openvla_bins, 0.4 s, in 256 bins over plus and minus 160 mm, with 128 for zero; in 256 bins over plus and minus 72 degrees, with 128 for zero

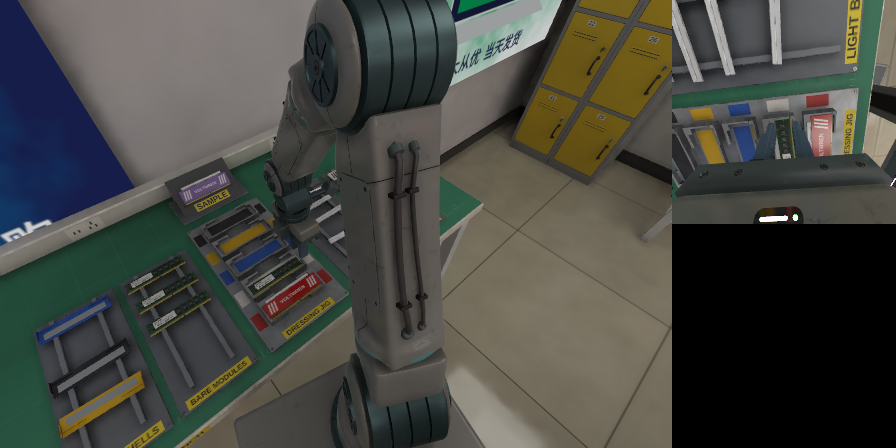R -84 55 759, 0 65 76, 62 59 -51, 22. Base. Camera 675, 0 -65 -76

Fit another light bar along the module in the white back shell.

185 96 158 128 130 131 51 128 128 128
